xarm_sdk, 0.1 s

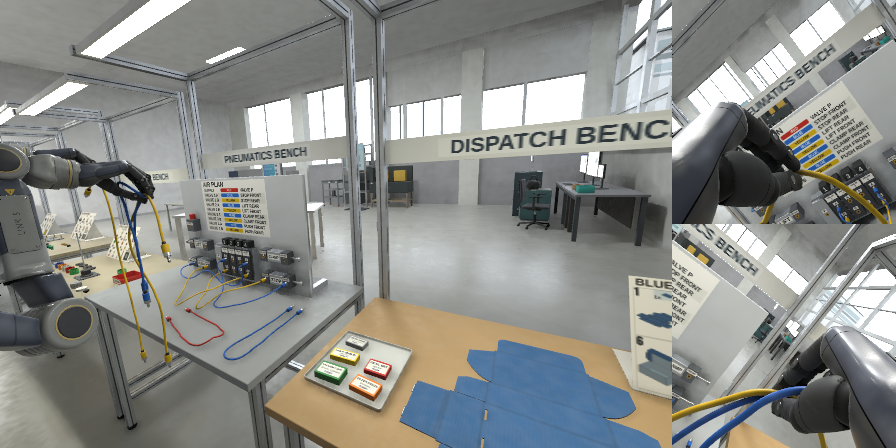R 549 -41 1374, 66 0 -75, 75 0 66, 0, tips 11 42 124, 18 54 126, 4 57 124, -13 50 122, -28 51 109. L 560 292 1432, 67 0 -75, -75 0 -67, 0, tips 17 -40 126, 22 -55 127, 4 -55 123, -13 -49 122, -27 -51 109. Base. Camera 219 -824 1416, 82 53 -19, 53 -84 -6
right.set_servo_cartesian([549.1, -40.7, 1374.3, 138.4, 0.2, 89.9])
right.set_gripper_position(0)
right.move_thumb(11.2, 41.5, 124.4)
right.move_index(17.6, 54.0, 125.8)
right.move_middle(3.8, 56.9, 124.3)
right.move_ring(-12.6, 50.3, 121.9)
right.move_little(-27.7, 51.1, 109.1)
left.set_servo_cartesian([560.4, 292.1, 1431.6, -138.2, 0.0, -90.4])
left.set_gripper_position(0)
left.move_thumb(16.8, -39.8, 125.7)
left.move_index(21.9, -54.9, 126.6)
left.move_middle(3.7, -54.6, 123.5)
left.move_ring(-13.0, -49.4, 121.7)
left.move_little(-27.1, -51.0, 109.4)
base.move(0.0, 0.0, 0.0)

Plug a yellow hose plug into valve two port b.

right.set_servo_cartesian([564.6, -15.3, 1397.6, 138.2, 0.0, 90.0])
right.set_gripper_position(5)
right.move_thumb(18.3, 68.9, 112.3)
right.move_index(19.3, 37.7, 119.2)
right.move_middle(4.3, 51.1, 121.8)
right.move_ring(-12.3, 48.7, 121.2)
left.set_servo_cartesian([578.5, 306.9, 1463.5, -137.9, -0.1, -90.2])
left.move_thumb(18.5, -70.5, 111.8)
left.move_index(19.9, -37.9, 119.6)
left.move_middle(4.1, -51.1, 122.2)
